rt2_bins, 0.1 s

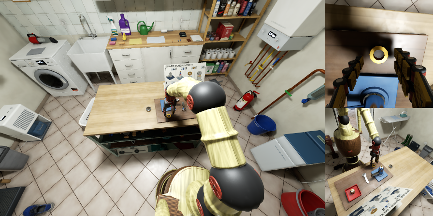R 575 245 928, 0 0 -100, -42 91 0, 60. Camera 48 208 1736, 57 11 -81, 19 -98 0

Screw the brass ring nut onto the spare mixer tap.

0 128 128 120 128 128 128 139
